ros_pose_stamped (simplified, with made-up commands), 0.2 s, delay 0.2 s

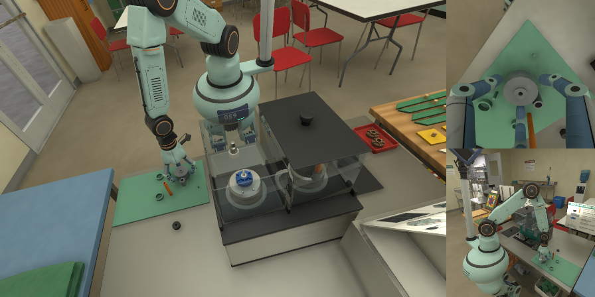R 272 -280 760, 0 0 -100, 98 21 0, 71, tips 0 -43 147, 38 22 147, -37 21 147. Base. Camera 868 -132 1418, -71 5 -70, 21 97 -15
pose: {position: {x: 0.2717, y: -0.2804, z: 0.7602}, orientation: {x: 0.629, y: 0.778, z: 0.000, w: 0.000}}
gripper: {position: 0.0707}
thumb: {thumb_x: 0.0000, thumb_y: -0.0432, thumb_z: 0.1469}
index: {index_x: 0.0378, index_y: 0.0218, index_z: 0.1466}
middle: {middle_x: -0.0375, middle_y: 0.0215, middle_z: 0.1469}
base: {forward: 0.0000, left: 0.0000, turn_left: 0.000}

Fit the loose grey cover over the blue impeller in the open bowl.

pose: {position: {x: 0.2716, y: -0.2804, z: 0.7604}, orientation: {x: 0.629, y: 0.778, z: 0.000, w: 0.001}}
gripper: {position: 0.0533}
thumb: {thumb_x: 0.0000, thumb_y: -0.0336, thumb_z: 0.1469}
index: {index_x: 0.0311, index_y: 0.0173, index_z: 0.1466}
middle: {middle_x: -0.0291, middle_y: 0.0165, middle_z: 0.1469}
base: {forward: -0.0002, left: 0.0000, turn_left: 0.000}
